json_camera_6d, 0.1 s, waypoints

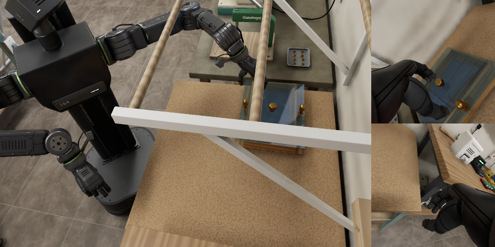R -255 199 883, 13 59 80, 66 55 -51, 20, tips 13 23 105, 20 56 105, 6 55 105, -8 34 55, -18 33 50. L 233 -135 1019, 12 60 79, -88 -31 37, 60, tips 12 -3 104, 20 -75 106, 5 -76 105, -8 -34 55, -18 -33 50. Base. Camera 937, -12 -60 -79
{"right": {"position": [-0.255, 0.199, 0.883], "rotation": [0.739, -0.591, 0.323, 0.661, 0.547, -0.513], "gripper": 0.020, "thumb": [0.013, 0.023, 0.105], "index": [0.020, 0.056, 0.105], "middle": [0.006, 0.055, 0.105], "ring": [-0.008, 0.034, 0.055], "little": [-0.018, 0.033, 0.050]}, "left": {"position": [0.233, -0.135, 1.019], "rotation": [-0.468, 0.740, -0.484, -0.875, -0.312, 0.370], "gripper": 0.060, "thumb": [0.012, -0.003, 0.104], "index": [0.020, -0.075, 0.106], "middle": [0.005, -0.076, 0.105], "ring": [-0.008, -0.034, 0.055], "little": [-0.018, -0.033, 0.050]}, "base": [0.000, 0.000, 0.000]}

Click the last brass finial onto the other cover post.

{"right": {"position": [-0.255, 0.199, 0.883], "rotation": [0.742, -0.589, 0.321, 0.657, 0.541, -0.525], "gripper": 0.020, "thumb": [0.012, 0.022, 0.105], "index": [0.020, 0.056, 0.105], "middle": [0.006, 0.056, 0.106], "ring": [-0.008, 0.034, 0.055], "little": [-0.018, 0.033, 0.049]}, "left": {"position": [0.159, -0.151, 1.028], "rotation": [-0.470, 0.740, -0.480, -0.876, -0.324, 0.358], "gripper": 0.060, "thumb": [0.013, -0.002, 0.104], "index": [0.020, -0.075, 0.106], "middle": [0.006, -0.076, 0.105], "ring": [-0.008, -0.034, 0.055], "little": [-0.018, -0.033, 0.049]}, "base": [0.000, 0.000, 0.000]}
